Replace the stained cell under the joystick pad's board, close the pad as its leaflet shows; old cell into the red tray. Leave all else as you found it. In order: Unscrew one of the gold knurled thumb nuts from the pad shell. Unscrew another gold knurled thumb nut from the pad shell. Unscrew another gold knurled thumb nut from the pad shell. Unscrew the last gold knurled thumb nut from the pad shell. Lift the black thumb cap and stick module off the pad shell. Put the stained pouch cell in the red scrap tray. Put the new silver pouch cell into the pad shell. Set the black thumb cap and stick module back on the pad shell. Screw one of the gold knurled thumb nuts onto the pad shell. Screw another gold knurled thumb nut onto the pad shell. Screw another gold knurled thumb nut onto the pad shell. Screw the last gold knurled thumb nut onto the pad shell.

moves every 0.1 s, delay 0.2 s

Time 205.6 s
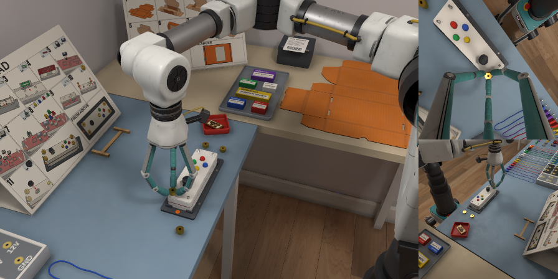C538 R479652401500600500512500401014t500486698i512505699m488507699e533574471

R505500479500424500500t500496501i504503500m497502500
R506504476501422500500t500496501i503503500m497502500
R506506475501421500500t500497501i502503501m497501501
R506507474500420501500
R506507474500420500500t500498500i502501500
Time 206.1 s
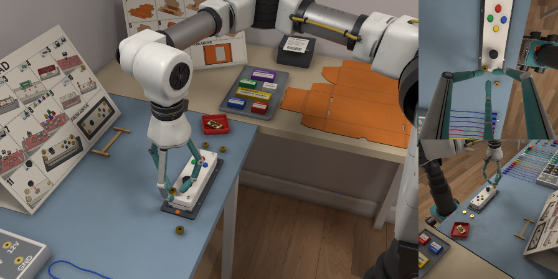C538 R480651395500600500583500444026t500481699i517509699m483510699e530575467

R506508474500420500500
R506507474500422500500t500499500
R506506477500429500500
R505505480500440500500
R504503486500459500500
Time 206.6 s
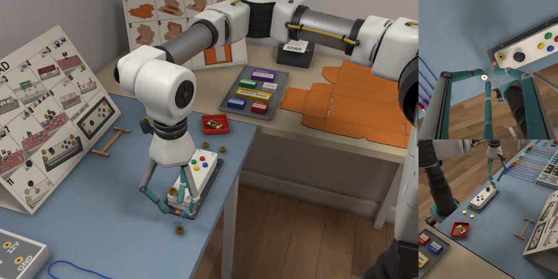C538 R483654385500600500586500551030t500478699i519511699m481510700e526578462

hold
hold
hold
hold
hold
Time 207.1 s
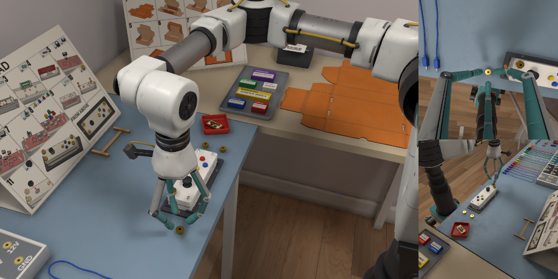C538 R483655381500600500563500578030t500478699i519511699m481510700e525579460

R501506500i499500500
R501513500t500501500m501500500e501505503
R502519500t500504499i495498499m506497498
R501521500t500502500i499499500m501499500
R501518499t500503500i497498500m504498499
R501514499t500506499i493495498m508495498
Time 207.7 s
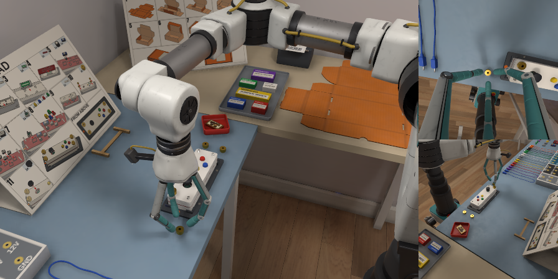C538 R484659382500600500563500578025t500481699i516510699m484509699e525581460

R501508499500499500500t500499500i500500501m501500500
Rt500504499i495498499m504497499
Rt500507498i492496498m507496498
R500500499t500511497i488493495m512493496
Rt500507498i492495497m509495497
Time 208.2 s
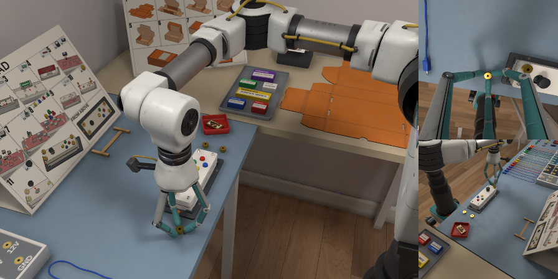C538 R484664382500600500562500578016t500484698i512507699m489506698e525583460

Rt500504499i495496498m506496498
Ri495497498m505496498
hold
hold
R501490499500486500500
R501481499500471500500
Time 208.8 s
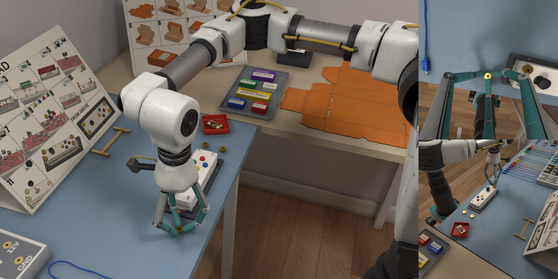C538 R484664382500600500562500579013t500485698i511507698m490506698e525583460

R501472499500450501500
R501469499500434500500
R501471503500423500500
R502475506500418500500t500507498i492496497m506494497
R504480512500416500500t500508498i491495497m508493497
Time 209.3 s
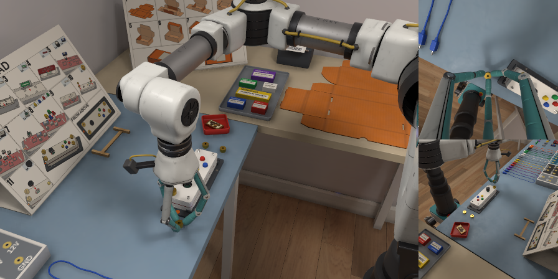C538 R484657382500600500516500599013t500485698i511507698m490506698e525579460

R506486518500415500500t500508497i490494496m508493496
R507491523500415500500m509493496e515498522
R507495527500416500500i491494497e517500524
R508498529500417500500e518501524
R508500528500421500500
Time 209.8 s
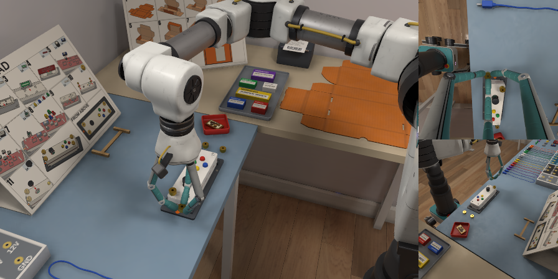C538 R485650388500600500419500559012t500486698i510507698m490506698e529577467

R506503522501436500500
R505507515501455500500
R503506507501474499500
R502505503
hold
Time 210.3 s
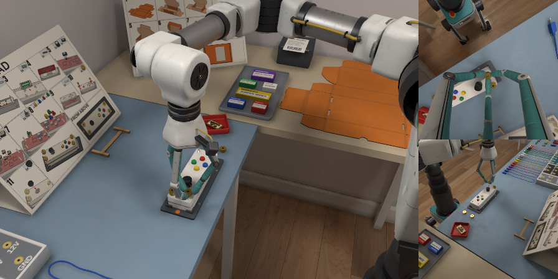C538 R488651397500600500403500476012t500486698i511507698m490506698e534579473

hold
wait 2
R499499498500500501500
R498501498
R498502498
R499504498
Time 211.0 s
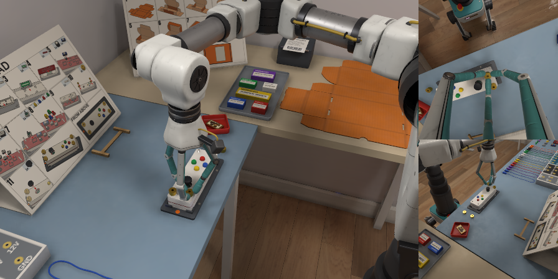C538 R488653398500600500405500469012t500486698i510507698m490506698e534579473

R500503499
hold
hold
hold
hold
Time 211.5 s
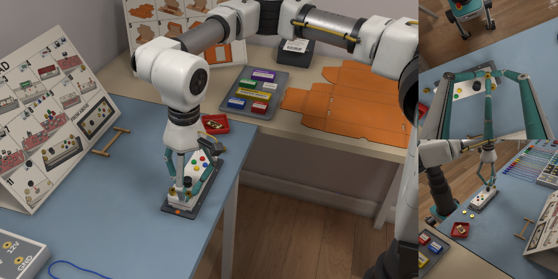C538 R487654398500600500405500469012t500486698i510507698m490506698e534580473

R501499499500525500500
R502499499500550500500
R502499499500571500500
R502499499500580500500t500506498i494495497m506493497e501499501
R502499499500583500500t500507498i492494497m507492497
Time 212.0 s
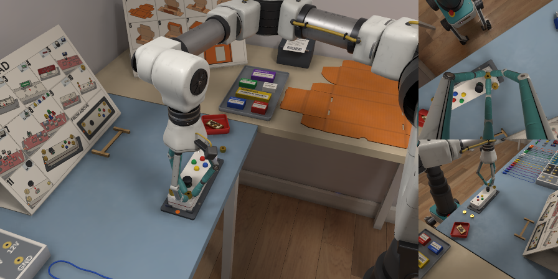C538 R488654398500600500400500506012t500486698i511506698m491506698e534580473

R501499499500585500500t500508498i491494496m508491496
R501499498500585500500
R501499498500586500500
R501499498500586500500e501498501
R500499498500586500500
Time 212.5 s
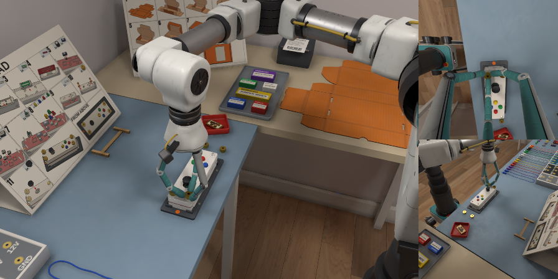C538 R488654398500600500460500592012t500486698i511506698m490506698e535580473

R500499498500586500500
R500499498500586500500
R500499498500586500500
R500499498500585500500e501497501
R500500498500585500500
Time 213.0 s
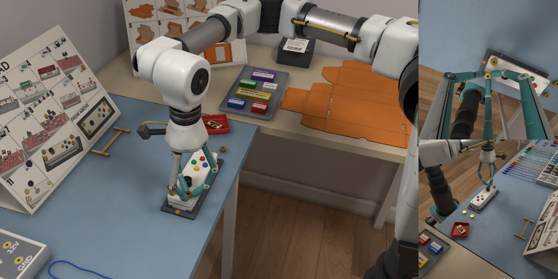C538 R488654398500600500566500575012t500486698i511506698m490506698e535579473

R500500499500585500500
R500500499500586500500
R500499499500586500500
R499499499501586500500
R499499499501586499500e500497500
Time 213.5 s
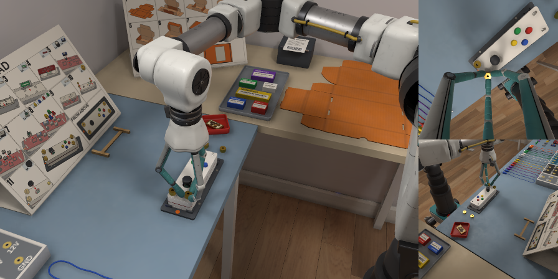C538 R488654398500600499597500474012t500486698i511506698m490506698e535578473

R500500500500586499500
R500500500500586500500
R500500500500586500500
R500499500500582500500t500506498i494496498m506493497
R501499500500561500500t500502499i498499499m502498499
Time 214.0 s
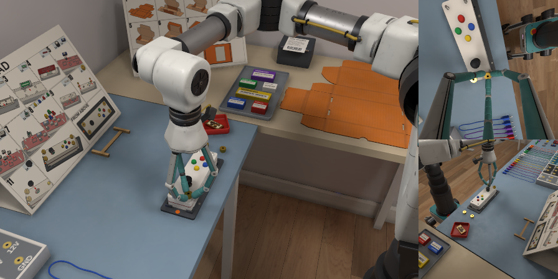C538 R488654398500600500518500402012t500486698i511506698m490506698e535577473

R501498500500533500500t500499500i501500500m499500500
R501498499500492500500t500498500i501500500m499500500e500497500
R501497499500457500500t500498500i501500500m498500500
R501497499500433500500
R501497499501421500500t500501500
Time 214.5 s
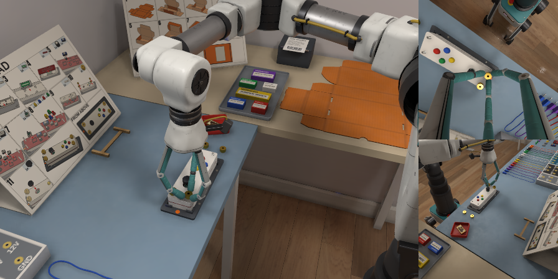C538 R488654398500600500483500401016t500484698i513507698m488507698e535576473

R501497499501417500500t500501500
R500498498501415500500
R500498498500415500500m501500500
R500499499500415500500
R500499499500415500500e502502503
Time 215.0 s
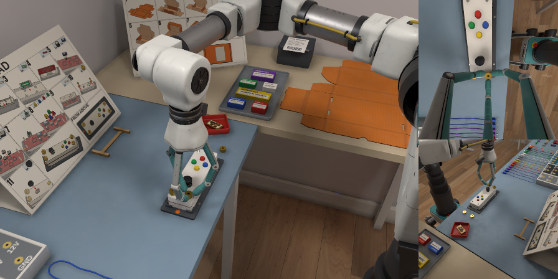C538 R488653398500600500578500437017t500485698i513507698m487507698e534577473

R501499499500415500500
R501499499500414500500
R501499499500414500500
R500499499500414501500
R500499499500415501500
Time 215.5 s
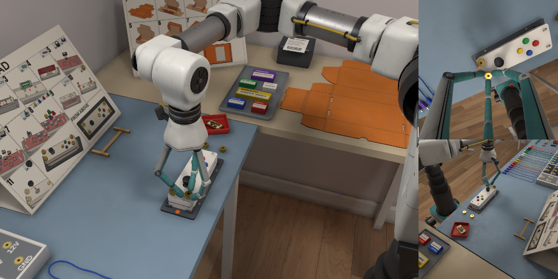C538 R488653398500600500590500543017t500485698i513507698m487507698e534578473

R500499498500415500500
R501498498500415500500e501500501
R501498498500415500500
R501498499500414500500
R501499499500414500500
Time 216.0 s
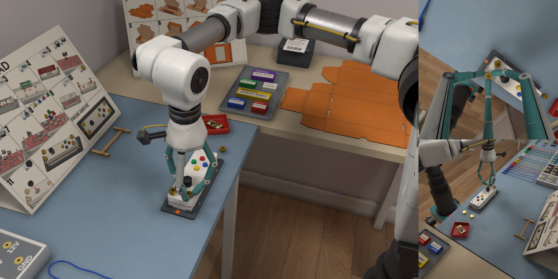C538 R488653398500600500501500600017t500485698i513507698m487507698e534579473

R500499499500414500500
R500500499500415500500
R500500499500415500500i500501500
R500500499500415500500e501501501
R500501499500418500500t500499501i500500501m498501501
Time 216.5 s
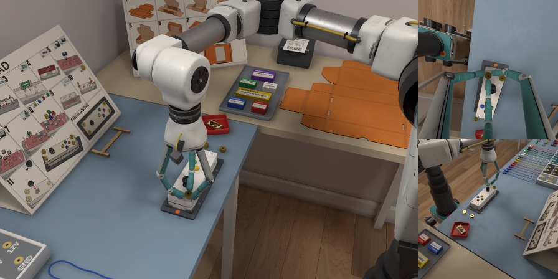C538 R488653398500600500406500535017t500485698i513508698m487507698e534580473

R501501499500439500500t500501501i498499501
R501502499500462500500t500502501i498498501
Rt500503500i497498500
R500501499500497500500t500501500m502499500
R500500499500522500500t500504498i493496497m507496497
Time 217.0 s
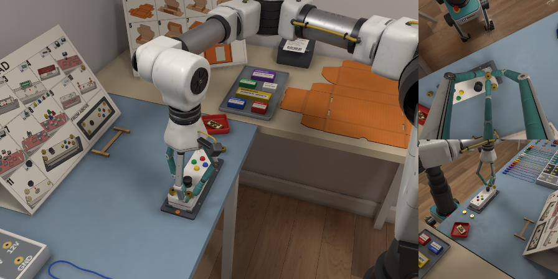C538 R488654398500600500404500471017t500486699i512507700m486508699e535580473

R500500499501548500500t500503499i494496498m506497498
R501500499501569500500t500504499i494496498m505497499
R501499498501579500500t500505499i492496498m505496499
R501499498500583500500t500507498i490496497m506495498e501498502
R500500499500585500500t500507498i488496496m508494497
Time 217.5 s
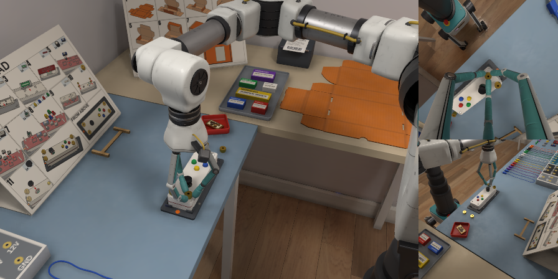C538 R488654398500600500404500527014t500486699i512506699m489507699e534580473

R500500499500586500500t500508497i487495495m509493496
R500499499500586500500t500509497i486494495m511492496
R501499499500586500500t500510497
R501499499500586500500i486494495m511492495
R501500499500585500500t500509497
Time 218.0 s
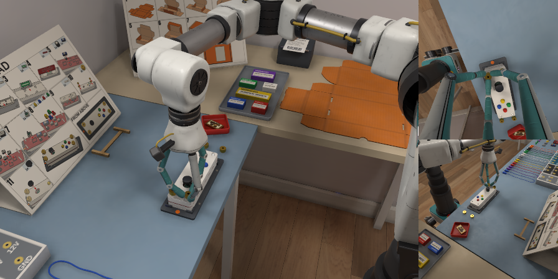C538 R488654398500600500482500598012t500487699i511505699m489507699e534580473

R501500499501585500500e501498501
R501500499501585500500
R501499498501586500500
R501499498500586500500
R501499498500586500500i485496495m511490495
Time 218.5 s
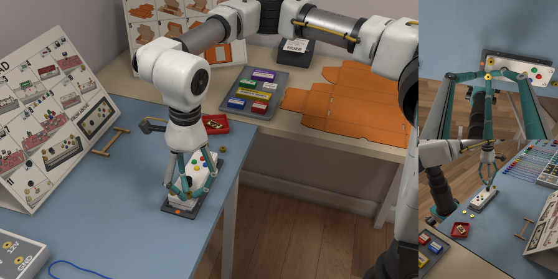C538 R488654398500600500581500559012t500488698i511505699m489507699e535579473

R500499498500586500500e501498501
R500500498500586500500
R500499498500586500500
R500500498500585500500
R500499499500585500500
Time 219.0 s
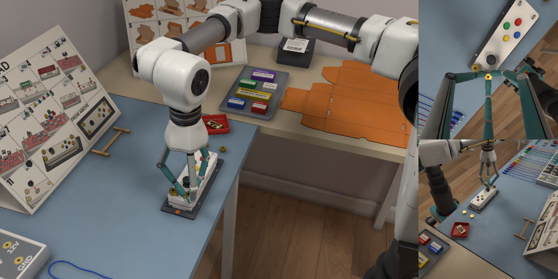C538 R488654398500600500588500453012t500488698i510505699m489507699e535579473

R500499499500585500500e501498501
R500499498500586500500
R500499498500582500500t500506498i489497496m508493496
R500499498500562500500t500502499i496499499m503497499
R500499499500538500500t500499500i501500500m499500500
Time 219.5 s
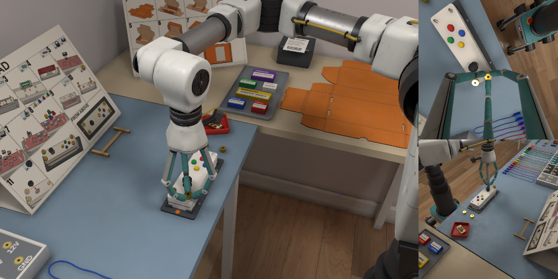C538 R488654398500600500497500400012t500488698i510505699m488507699e534578473

Rt500499500i501501500m499501500
Rt500499500i501502500m498501500
Rt500498500i501502500m498501500
Rt500497500i502502500m498501500
Rt500499500
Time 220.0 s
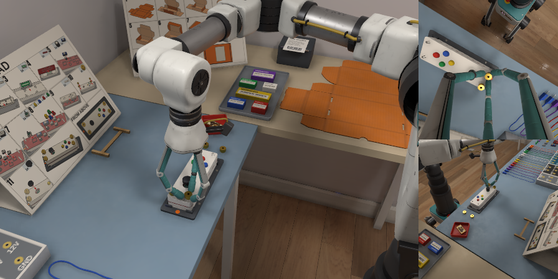C538 R488654398500600500464500407017t500485699i513506699m486508699e534578473

Rt500499500i502502500
Rt500499500i502502500m499500500
R500498499500489500500t500498501
R500497499500465500500m499501501
R500497499500442500500
R501497499500426500500
R501498499500419500500e501500501
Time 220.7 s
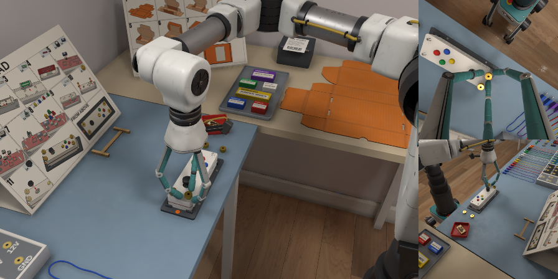C538 R488654398500600500481500402024t500482699i516509700m484509699e535578473

R501498499500416500500
R501498498500415500500
R501498498500414501500
R500499498500414501500
R500499499500414501500
